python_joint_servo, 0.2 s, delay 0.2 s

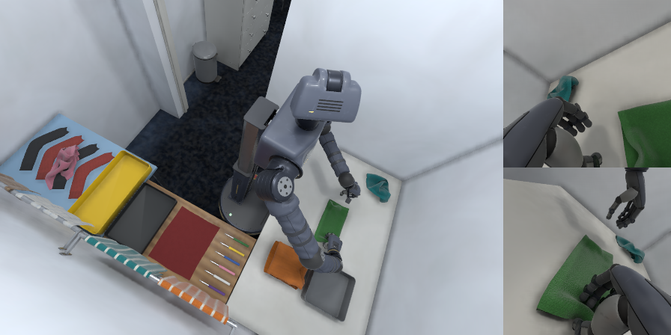R joints 57 20 -119 41 -11 45 57, 496 -112 799, -1 17 -99, -6 98 17, 24, tips 15 22 125, 21 62 125, 4 59 125, -13 55 122, -27 63 110. L joints 10 21 -42 101 -13 -81 71, 468 154 893, 0 0 -100, -90 -43 0, 40, tips 15 -19 124, 21 -75 125, 4 -74 125, -12 -75 122, -28 -77 109. Torso joints 890. Base. Camera 48 -497 2085, -10 38 -92, 85 51 12
right.servo_j([0.988, 0.342, -2.076, 0.717, -0.188, 0.783, 1.000])
right.gripper.move(0.024)
right.move_thumb(0.015, 0.022, 0.125)
right.move_index(0.021, 0.062, 0.125)
right.move_middle(0.004, 0.059, 0.125)
right.move_ring(-0.013, 0.055, 0.122)
right.move_little(-0.027, 0.063, 0.110)
left.servo_j([0.171, 0.367, -0.739, 1.766, -0.220, -1.410, 1.236])
left.gripper.move(0.040)
left.move_thumb(0.015, -0.019, 0.124)
left.move_index(0.021, -0.075, 0.125)
left.move_middle(0.004, -0.074, 0.125)
left.move_ring(-0.012, -0.075, 0.122)
left.move_little(-0.028, -0.077, 0.109)
torso.move(0.890)
base.move(0.000, 0.000, 0.000)

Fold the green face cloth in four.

right.servo_j([0.929, 0.309, -2.016, 0.602, -0.153, 0.889, 0.928])
right.gripper.move(0.006)
right.move_thumb(0.015, 0.032, 0.125)
right.move_index(0.021, 0.054, 0.125)
right.move_middle(0.004, 0.050, 0.126)
right.move_ring(-0.013, 0.048, 0.122)
right.move_little(-0.027, 0.053, 0.110)
left.servo_j([0.173, 0.367, -0.739, 1.763, -0.218, -1.410, 1.235])
left.gripper.move(0.041)
left.move_middle(0.004, -0.075, 0.125)
